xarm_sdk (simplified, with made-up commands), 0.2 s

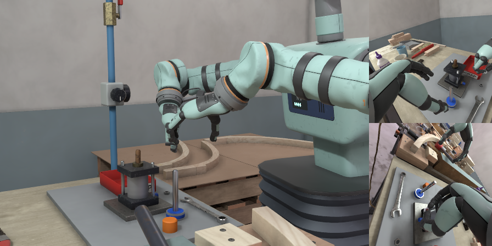R 439 -50 133, -1 0 -100, 35 94 0, 4, tips 15 26 90, 15 47 92, 6 37 53. L 448 129 200, -11 -56 -82, -98 20 0, 60, tips 12 -3 105, 20 -75 105, 6 -76 105. Base. Camera 705 865 346, -30 -94 -15, -95 31 0
right.set_servo_cartesian([438.6, -49.9, 132.9, 179.9, -0.4, 159.3])
right.set_gripper_position(40)
right.move_thumb(14.9, 26.0, 90.3)
right.move_index(15.4, 47.2, 91.9)
right.move_middle(5.7, 37.4, 52.8)
left.set_servo_cartesian([448.4, 129.4, 199.8, -179.8, -34.9, -101.5])
left.set_gripper_position(634)
left.move_thumb(12.3, -2.8, 104.9)
left.move_index(20.4, -75.3, 105.1)
left.move_middle(5.6, -75.6, 105.2)
base.move(0.0, 0.0, 0.0)

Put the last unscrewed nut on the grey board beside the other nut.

right.set_servo_cartesian([430.6, -58.0, 118.5, 179.9, -0.4, 151.8])
right.set_gripper_position(0)
right.move_thumb(14.9, 30.0, 87.3)
right.move_index(16.4, 41.9, 88.8)
right.move_middle(5.7, 37.4, 52.7)
left.set_servo_cartesian([448.5, 129.5, 199.7, -179.8, -34.9, -101.5])
left.set_gripper_position(636)
left.move_thumb(12.4, -2.5, 104.8)
left.move_index(20.4, -74.9, 105.1)
left.move_middle(5.6, -75.8, 105.3)
base.move(0.1, 0.0, 0.0)
